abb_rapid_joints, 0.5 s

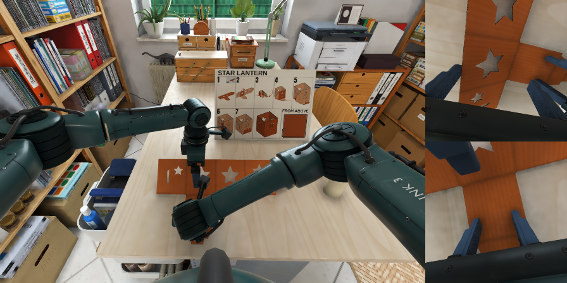R joints 79 2 -117 103 -137 78 -63, 395 45 17, 50 0 -86, 0 -100 0, 50. L joints 82 16 -95 75 85 -82 -29, 511 52 88, -1 2 -100, -100 -1 1, 110. Torso joints 354. Base. Camera 112 1 550, 76 1 -65, 1 -100 0
T_ROB_R: MoveAbsJ [79.2,1.8,-117.0,102.7,-137.4,77.9,-63.3], vmax, fine, tool0;
T_ROB_R: g_MoveTo 50.1;
T_ROB_L: MoveAbsJ [82.1,15.9,-95.4,75.5,84.5,-82.1,-29.2], vmax, fine, tool0;
T_ROB_L: g_MoveTo 110.0;
Set_torso [354.0];
Set_base [0.0,0.0,0.0];

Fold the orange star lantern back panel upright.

T_ROB_R: MoveAbsJ [78.6,2.0,-117.4,101.8,-137.6,76.9,-63.5], vmax, fine, tool0;
T_ROB_R: g_MoveTo 49.8;
T_ROB_L: MoveAbsJ [83.4,18.6,-94.3,83.7,85.8,-84.8,-24.2], vmax, fine, tool0;
T_ROB_L: g_MoveTo 70.7;
Set_torso [353.1];
Set_base [0.0,-0.2,0.0];
